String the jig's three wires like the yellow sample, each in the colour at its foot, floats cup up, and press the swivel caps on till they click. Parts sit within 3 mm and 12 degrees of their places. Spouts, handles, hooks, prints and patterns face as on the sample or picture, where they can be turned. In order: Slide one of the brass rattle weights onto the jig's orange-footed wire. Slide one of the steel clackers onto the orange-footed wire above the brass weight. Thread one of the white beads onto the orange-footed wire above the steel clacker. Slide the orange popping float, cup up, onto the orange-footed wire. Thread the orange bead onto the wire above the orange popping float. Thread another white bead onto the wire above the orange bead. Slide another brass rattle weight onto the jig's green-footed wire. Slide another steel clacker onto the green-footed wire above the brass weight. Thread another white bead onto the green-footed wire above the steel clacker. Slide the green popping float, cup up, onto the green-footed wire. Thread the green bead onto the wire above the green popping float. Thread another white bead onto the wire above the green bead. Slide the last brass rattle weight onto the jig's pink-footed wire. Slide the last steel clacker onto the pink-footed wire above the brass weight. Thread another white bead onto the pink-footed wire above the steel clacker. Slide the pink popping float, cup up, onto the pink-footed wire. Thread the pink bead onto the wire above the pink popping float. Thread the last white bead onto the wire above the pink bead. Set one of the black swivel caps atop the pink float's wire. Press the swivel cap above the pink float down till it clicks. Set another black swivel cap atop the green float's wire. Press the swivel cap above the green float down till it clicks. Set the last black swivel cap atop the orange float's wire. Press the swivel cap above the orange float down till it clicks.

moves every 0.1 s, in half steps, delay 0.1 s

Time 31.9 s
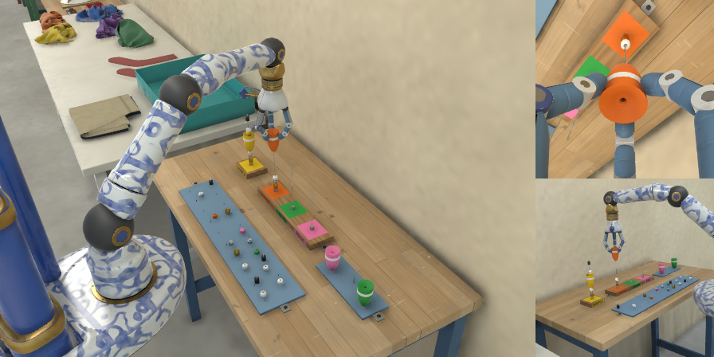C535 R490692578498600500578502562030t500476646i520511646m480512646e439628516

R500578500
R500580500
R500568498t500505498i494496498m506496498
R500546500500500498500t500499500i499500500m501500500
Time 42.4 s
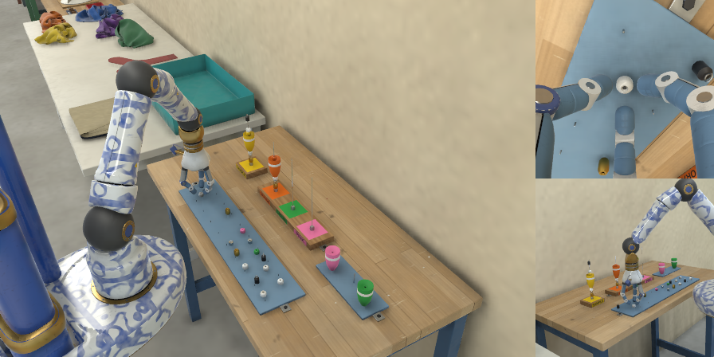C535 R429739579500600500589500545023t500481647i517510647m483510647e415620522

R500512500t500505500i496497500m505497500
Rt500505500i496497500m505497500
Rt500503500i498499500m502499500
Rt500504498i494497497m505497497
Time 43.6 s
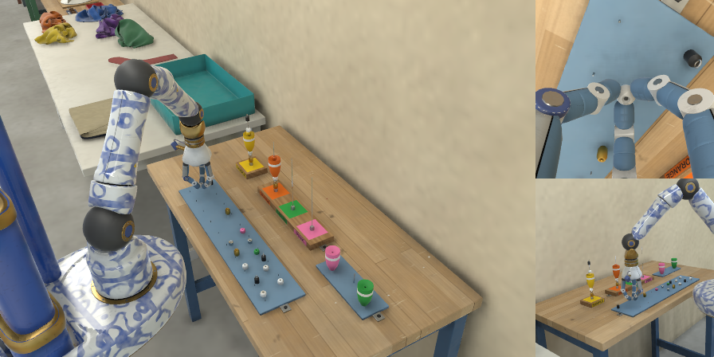C535 R432732579500600500589500545010t500487646i512507646m489506646e414617518

R573426500498502500500
R577430500498502500500
R577432498500504500500
R577432498500504500500
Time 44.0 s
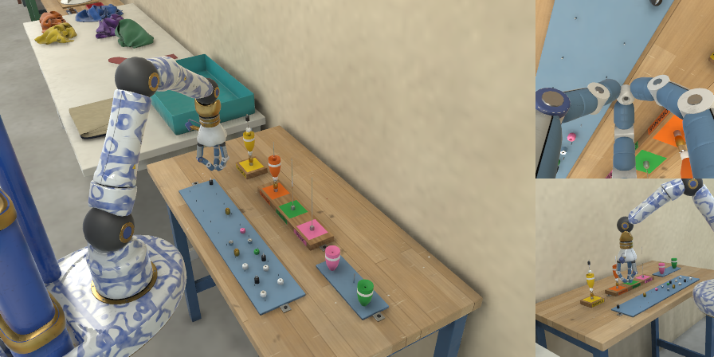C535 R446715579500600500590500543010t500487646i512507646m489506646e418615512

R579434498
R581434499500504500500
R581436499
R583440499
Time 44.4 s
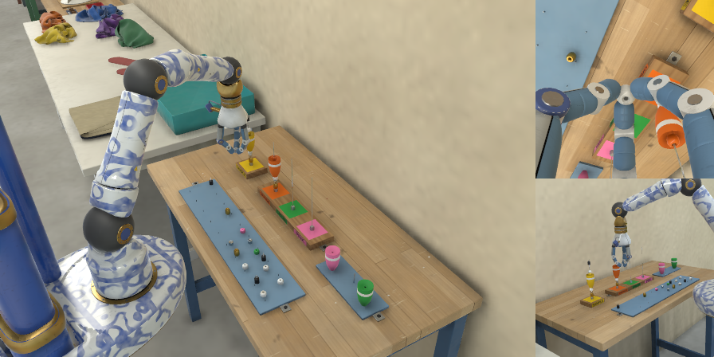C535 R464700579500600500591500540010t500487646i512507646m489506646e423616511

R591452498498502498500
R593466498500504498500m514495493
R577482498
R553494499
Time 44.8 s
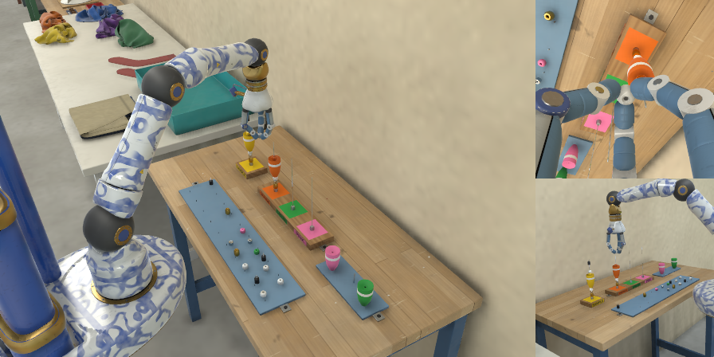C535 R483689578500600500592500539010t500487646i512507646m489506646e432622514

R526500501
hold
hold
hold
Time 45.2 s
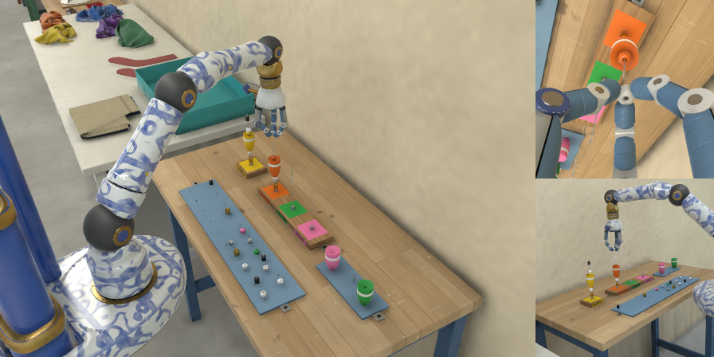C535 R490689578500600500592500538010t500488646i513507646m490506646e437626516

R500514498
R501526496
R501526496
R500522498
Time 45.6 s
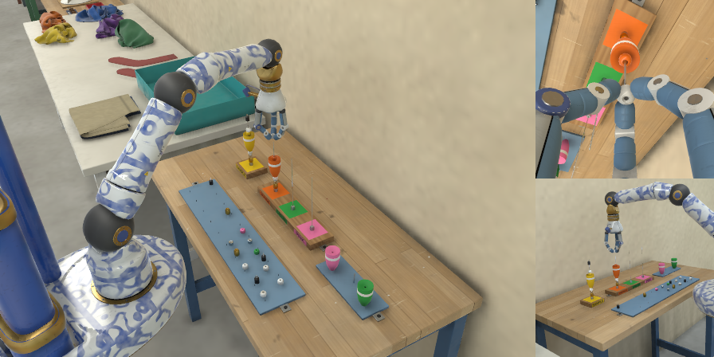C535 R490692577500600500592500538010t500488646i513507646m490506646e436626516

R500524500
R500526500
R500538500
R500548500t500507497i489494494m510496495
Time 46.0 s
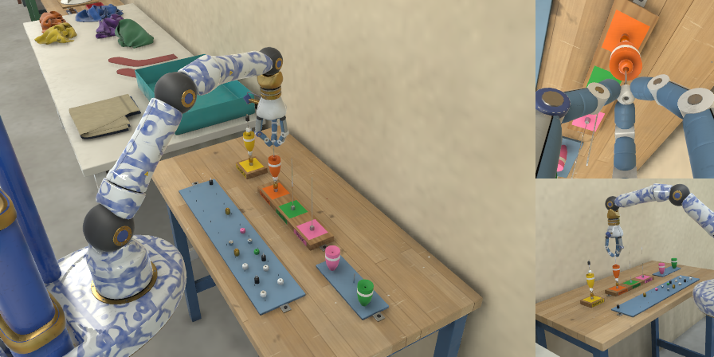C535 R490697577500600500592500538010t500488646i513507646m490506646e437626516

R500542500t500502499i496498498m503499498
R500528500t500499500i501500500m499500500
R500514500t500499500i501501500m499501500
Rt500498500i501501500m499501500
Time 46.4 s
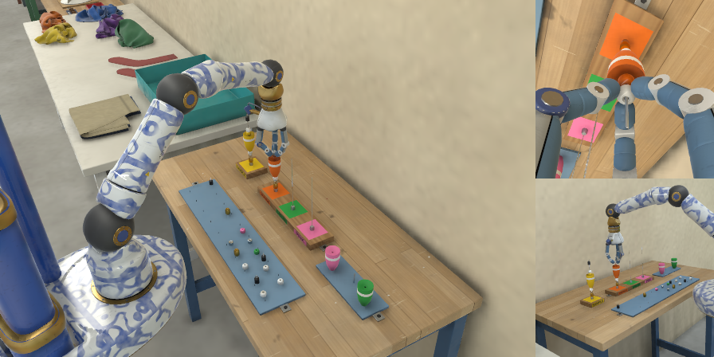C535 R490706577500600500592500538012t500486646i513507647m489507646e437627517

Rt500498500i502501500m498501500
Rt500494500i505503500m494503500
Rt500494500m494503500
Ri503502500m495503500
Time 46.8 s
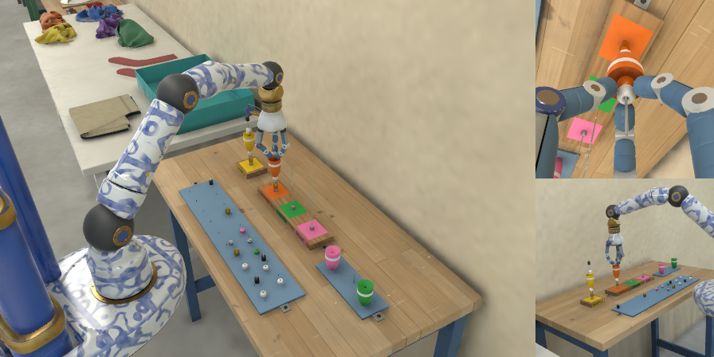C535 R490706577500600500592500538018t500483646i516509647m486508646e437627517

R496498497
R487488494t500499500
R473482488
R449488477
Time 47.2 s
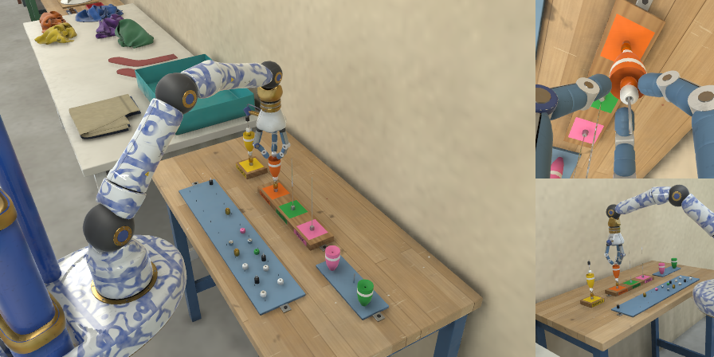C535 R489705577500600500592500538027t500479646i519511647m481511646e436626516

R428504466498504502500
R419530459498512502500
R423556455500522500500
R431570455500532500500
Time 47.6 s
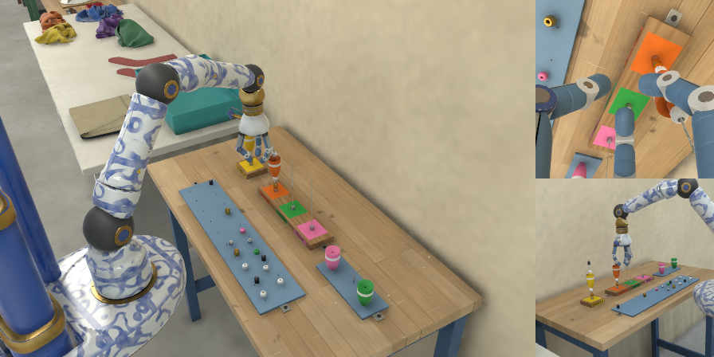C535 R475707570500600500594500535027t500478646i519511647m481511646e428617510

R436576453500536502500
R437580455500536502500
R441576458500536500500
R454558468500532500500
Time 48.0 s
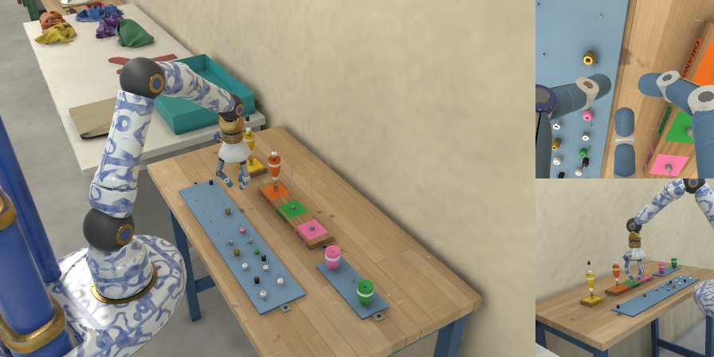C535 R462721562500600500599500513027t500478646i519511647m481511646e421613507

R469538478498526502500
R485518488498516502500
R495506495
hold
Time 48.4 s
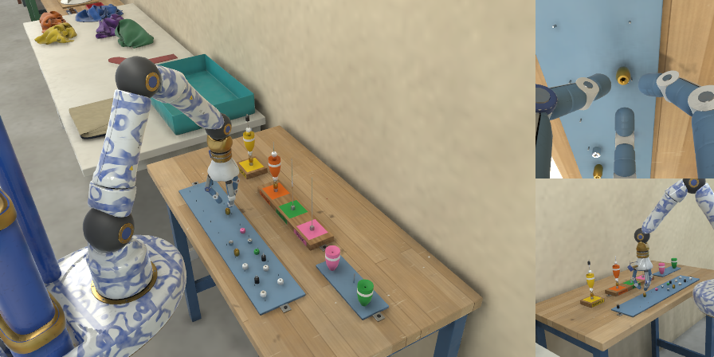C535 R453733555500600500600500490027t500478646i519511647m481511646e419613508

hold
R500516500
R500534500t500502500i497499500m502499500
R500540500t500504500i495498500m504498500
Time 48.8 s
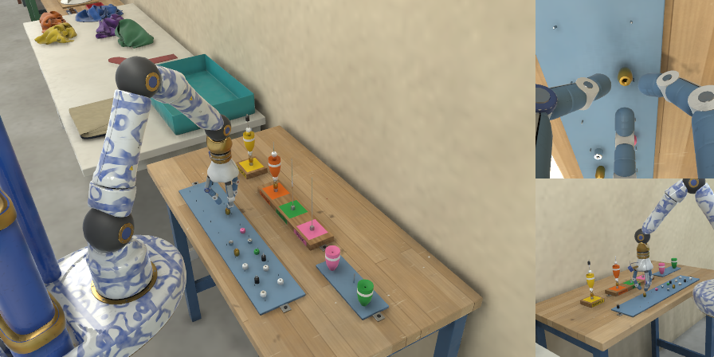C535 R453734555500600500600500490027t500478646i519511647m481511646e419613509

R500536500i496497500
R500524500t500504500i495497500m504498500
R502510500t500504500i495497500m504498500
R500502498t500504500i495497500m504498500
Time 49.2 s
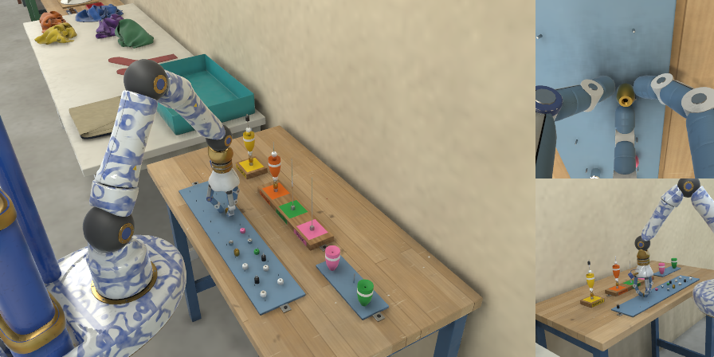C535 R453742555500600499600500490018t500483646i514508647m485509646e422616513

R500500500t500504500i495497499m504497500
R500500500t500501500i499499499m500499500
Rt500503498i494497497m506497497
R500498500t500507496i489494494m511494494
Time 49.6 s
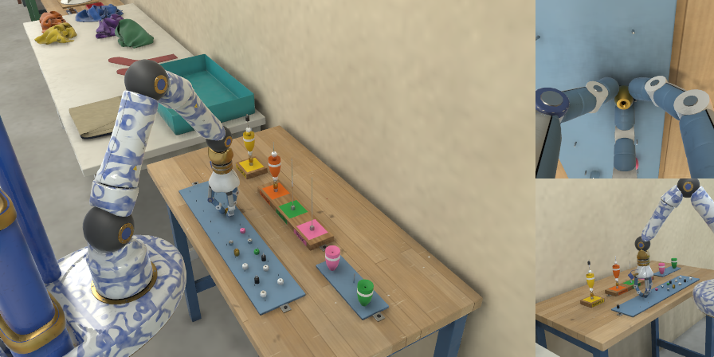C535 R453742555500600500600500490012t500486647i511506647m487507647e422617513

R500484500t500510495i486492492m514492492
R502466500500498500500
R508444499500490500500i487494492
R520424499500482500500
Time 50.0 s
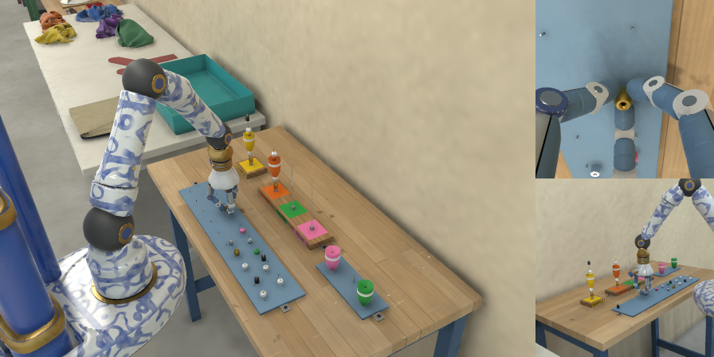C535 R453740555500600500600500490009t500487646i510505646m488507646e421615511

R538414499500474500500
R557412499500470500500m514493492
R569414499500466500500
R573418498500464500500
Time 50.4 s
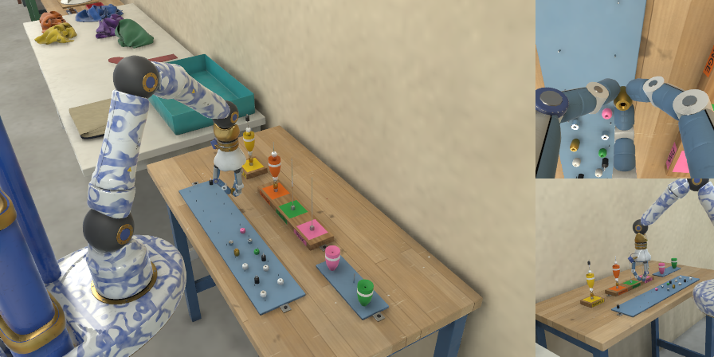C535 R461721555500600500600500509009t500487646i510505646m488507646e420610503

R573418498500462500500
R573420500500462500500
R575422500500462500500
R581428499498462500500i487495493m513492492
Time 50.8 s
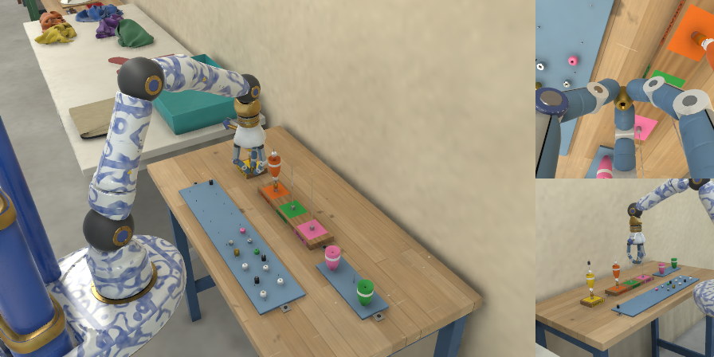C535 R476703554500600500593500536009t500487646i510505646m488507646e424610499

R589440498498466500500
R593454498500468498500
R579476498500472498500
R557492499500478500500
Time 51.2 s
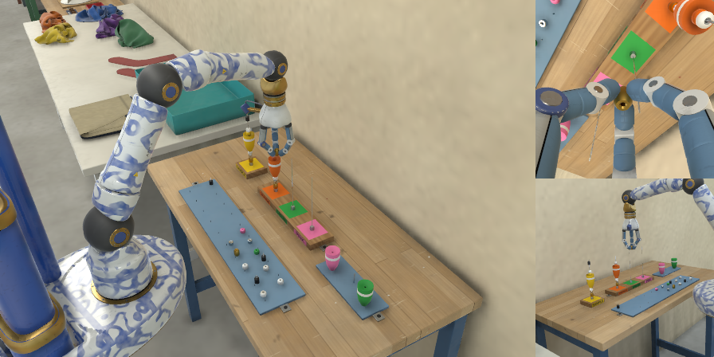C535 R492690554499600500582501557009t500487646i510505646m488507646e434615502

R530500502500486500500
hold
hold
hold
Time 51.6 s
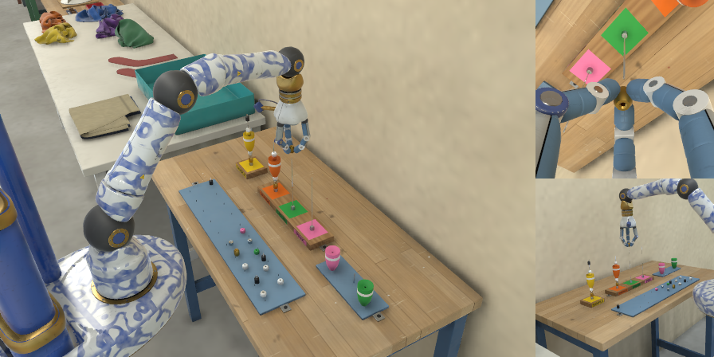C535 R503688554499600500574501568009t500487646i510505646m488507646e439620503

R500514502
R498524502
R498526502i487496494m514492492
R500522500
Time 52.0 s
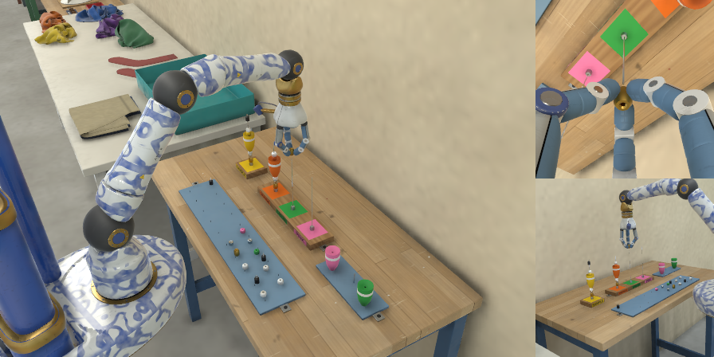C535 R503691554500600500574500568009t500487646i510505646m488507646e439620504

R500524500
R500528500
R500540500
R500554500
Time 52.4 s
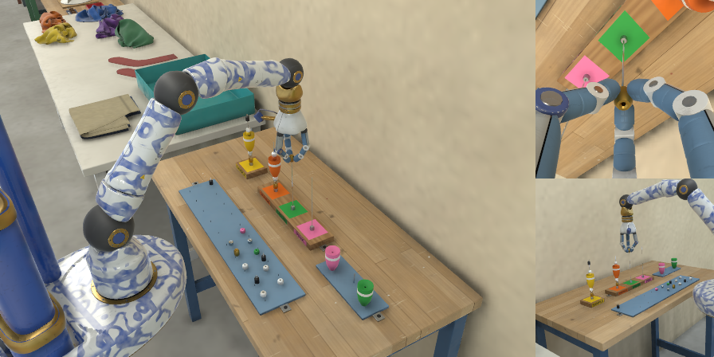C535 R502697554500600500574500568009t500487646i510505647m488507646e440620504

R500570500
R500574500t500507497i490496495m511494494
R500556500t500502499i497499498m504498498
R498534500t500499500i501500500m499500500
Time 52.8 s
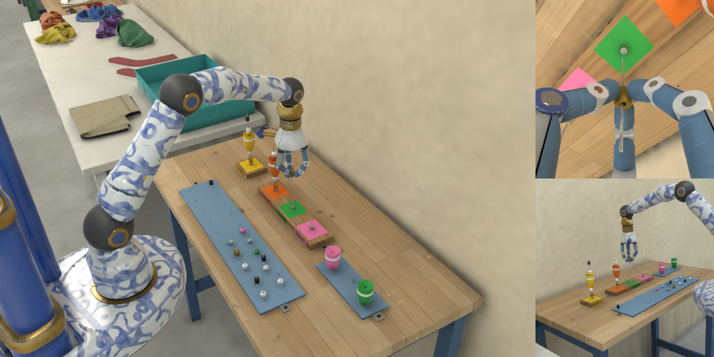C535 R503711554500600500574501568009t500487646i510505647m488507646e442623506

R498516498t500499500i501501500m499501500
R500504500t500498500i501501500m499501500
Rt500498500i502501500m498501500
Rt500494500i506504500m495503500
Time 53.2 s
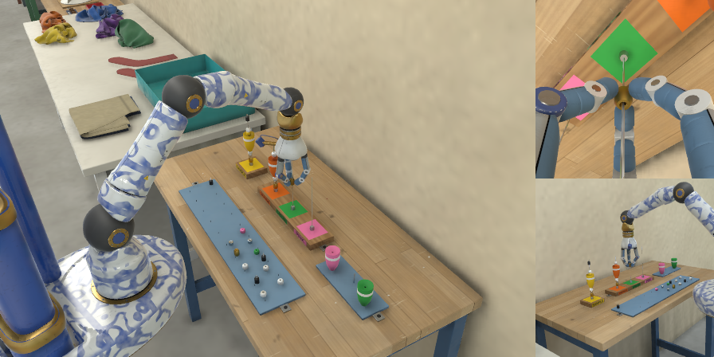C535 R502716554500600500574500568013t500485646i511506647m486508647e443624507

Ri507504500
hold
hold
R489498489
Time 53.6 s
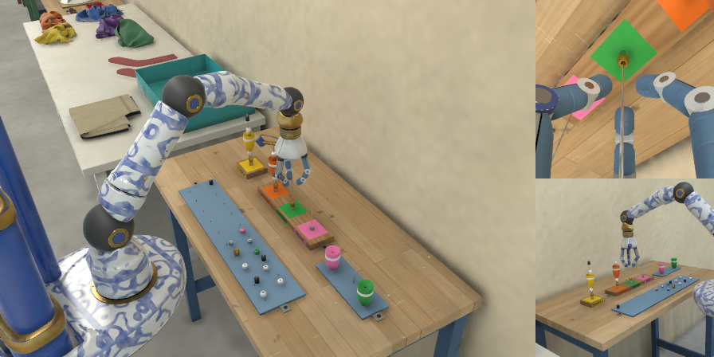C535 R502715554500600500574500568025t500479646i517510647m481511647e443624507

R477498477t500499501
R459500462
R446502452i499499499m502499499
R437510445500496500500t500501500i499500500m501500500
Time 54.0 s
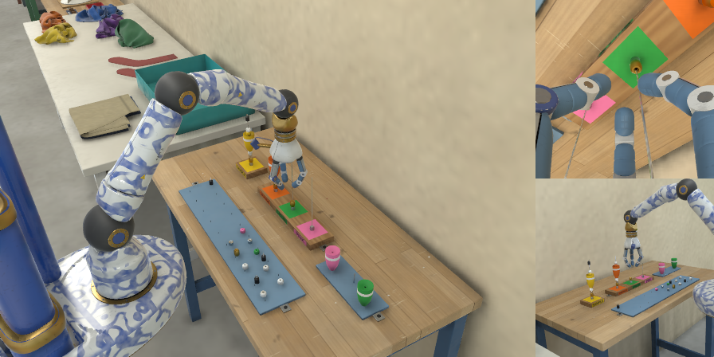C535 R497716549500600500574500568027t500478647i519511647m481511647e439619503

R429520442500492500500
R426530446500486500500
R426536448498480502500
R428538446498474502500
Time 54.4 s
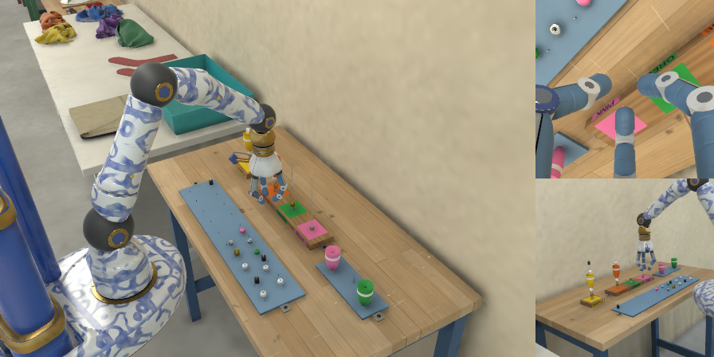C535 R485719539501600501571499571026t500479647i518510647m482511647e429611495

R430536446500474502500
R428536448500476502500
R430536450498478500500
R445530458498482500500
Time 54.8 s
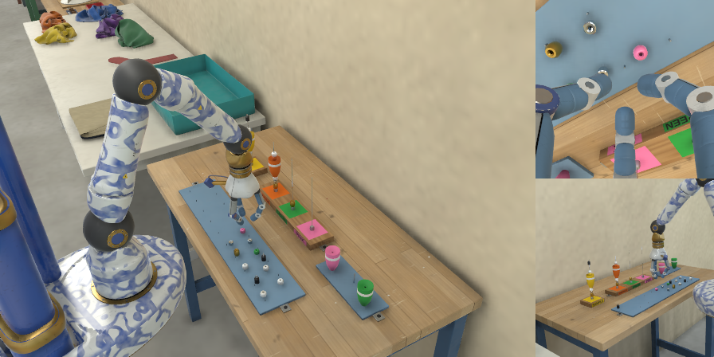C535 R469727527500600501557499582026t500479647i518511647m482511647e423607489

R463520473500488502500
R481510487500494502500
hold
hold
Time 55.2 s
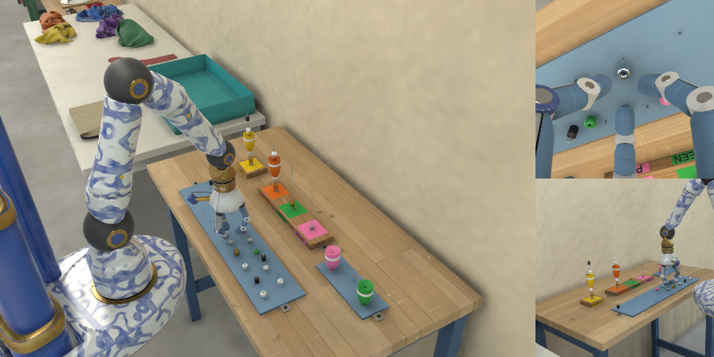C535 R458733520500600500546500589026t500479647i518511647m482511647e420605487

hold
R498518498
R498536498t500503500i497498500m503498500
R500542500t500506500i495497500m505497500
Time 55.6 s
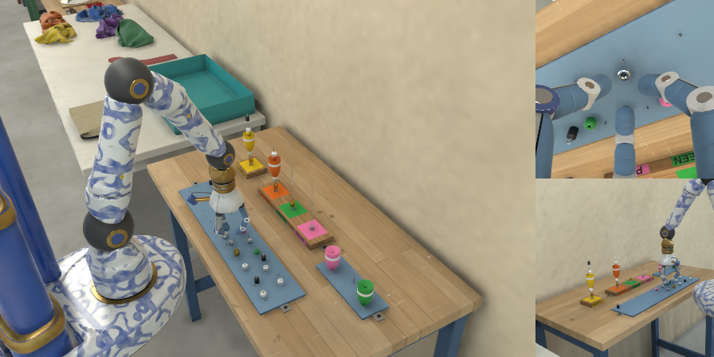C535 R458734520500600500546500589026t500479647i518511647m482511647e421606488

R500536502
R498524500t500506500i495497500m505497500
R500512500t500506500i495497500m505497500
Rt500506500i495497500m505497500
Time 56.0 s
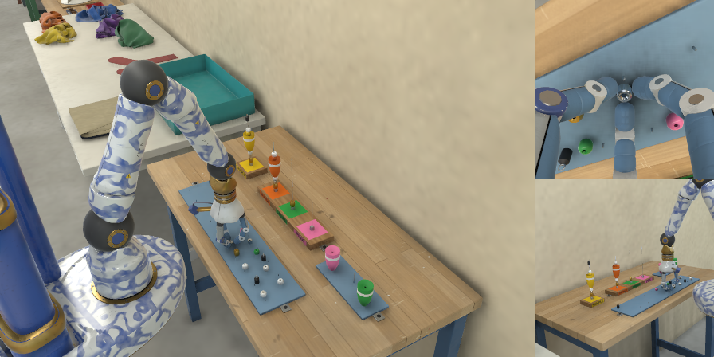C535 R457742520500600500546500589014t500485647i513508647m486508647e427609492

Rt500501500i497498500m501499500
Rt500504497i494497496m506497496
Rt500509495i489494493m511494493
R500500500t500512494i486492491m515492491
